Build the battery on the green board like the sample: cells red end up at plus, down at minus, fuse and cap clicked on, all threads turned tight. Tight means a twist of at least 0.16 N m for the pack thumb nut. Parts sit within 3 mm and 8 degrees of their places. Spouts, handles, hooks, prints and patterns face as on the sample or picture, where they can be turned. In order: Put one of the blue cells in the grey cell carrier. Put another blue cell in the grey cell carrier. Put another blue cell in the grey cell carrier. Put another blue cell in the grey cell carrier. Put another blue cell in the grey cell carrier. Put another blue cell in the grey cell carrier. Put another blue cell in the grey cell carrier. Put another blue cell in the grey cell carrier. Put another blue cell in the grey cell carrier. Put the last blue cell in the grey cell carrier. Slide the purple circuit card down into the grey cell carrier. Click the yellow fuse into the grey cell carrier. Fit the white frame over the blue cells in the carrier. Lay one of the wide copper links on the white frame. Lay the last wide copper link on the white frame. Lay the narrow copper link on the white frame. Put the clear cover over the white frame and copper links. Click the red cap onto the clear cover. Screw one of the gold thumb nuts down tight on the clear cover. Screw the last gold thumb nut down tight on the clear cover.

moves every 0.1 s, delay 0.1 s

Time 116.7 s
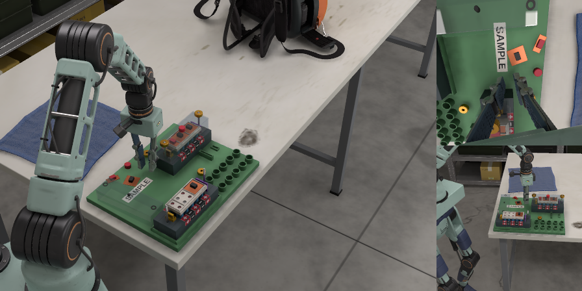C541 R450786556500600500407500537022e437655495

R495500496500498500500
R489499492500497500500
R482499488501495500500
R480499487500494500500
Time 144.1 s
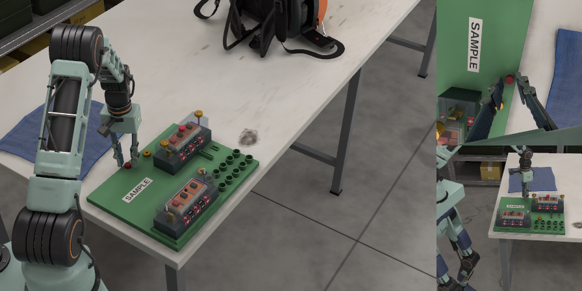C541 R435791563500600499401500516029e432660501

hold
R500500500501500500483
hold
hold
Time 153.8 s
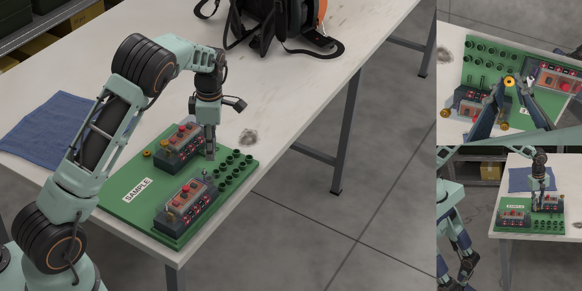C541 R494766546500600501496501400022e467652474

R493497478500483500500
R491503481500485500500
R490506485499485501500
R494504492499471500500
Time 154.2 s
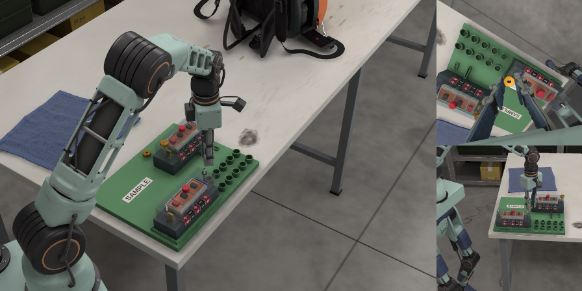C541 R492763536500600501521501402022e465647466

R498502498499454500500
R500501500499447501500
R500500500500450501500
R500499500501469500500
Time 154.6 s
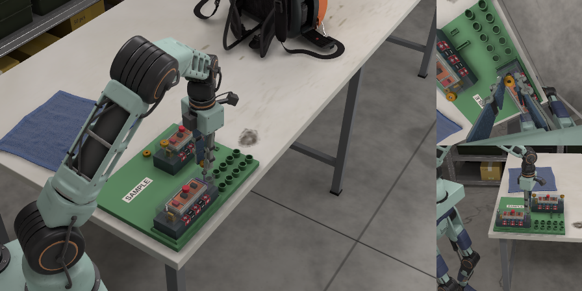C541 R490764534500600499573500432022e470648463

R500500500501489500500
R500500500500498500500
hold
R500500500
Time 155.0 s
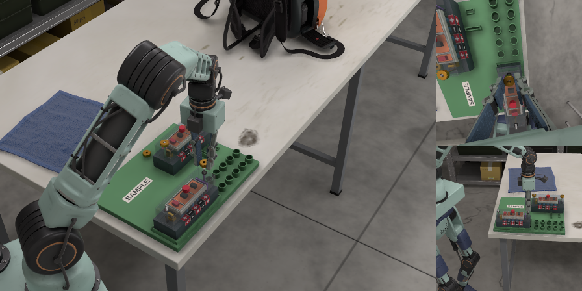C541 R490764534500600500589500455022e472649462

R500503500
R500507500
R500510500
R500511500
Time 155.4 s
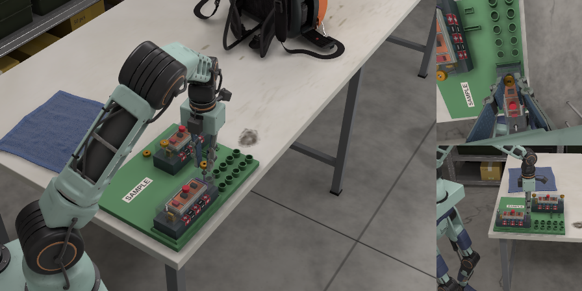C541 R490766534500600500589500455022e472649462

R500510501
R500508500
R500504500
hold
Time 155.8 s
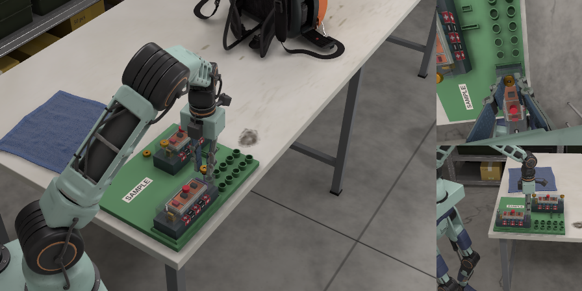C541 R490769534500600500589500455022e473651463

hold
R501503500500523500500
R501503500500546500500
R500503500500555500500
R500503500500556500500
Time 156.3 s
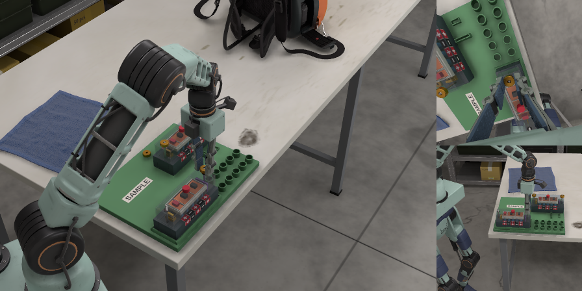C541 R490769535500600500570500428022e471650465

R500503500500555500500
R500503500500555500500
R501503500500556500500
R500503500500556500500e483496512
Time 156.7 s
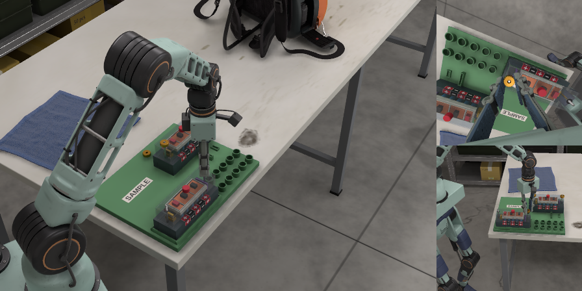C541 R490769535500600500494500400022e465648469

R500503500500556500500
R500503500500556499500
R500503500500556499500
R500502500500556500500
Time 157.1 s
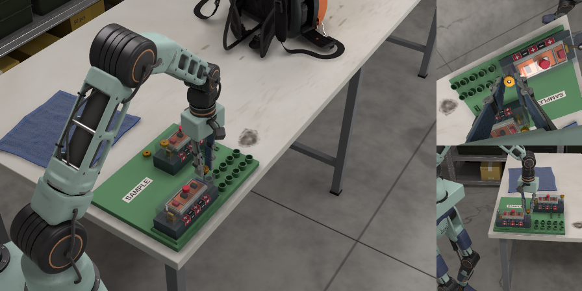C541 R490769535500600500422500437022e458646473

R500502500500556500500
R500502499500556500500
R500502499500556500500
R500502499500556500500
